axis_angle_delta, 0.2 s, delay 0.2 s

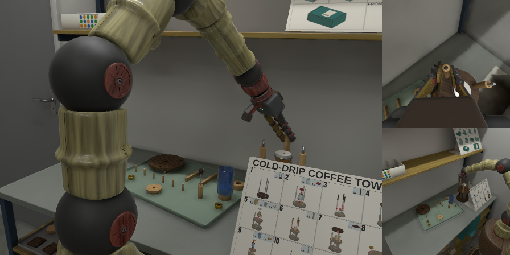R 644 -369 1095, 36 -53 -77, -82 -57 1, 18. Base. Camera -361 -225 1397, 94 17 -28, 19 -98 2

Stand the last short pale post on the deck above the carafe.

position: 0.1 0.0 -3.6; rotation: -0.07 -0.85 0.53 0.1; gripper: 1.0
base: 0.0 0.0 0.0
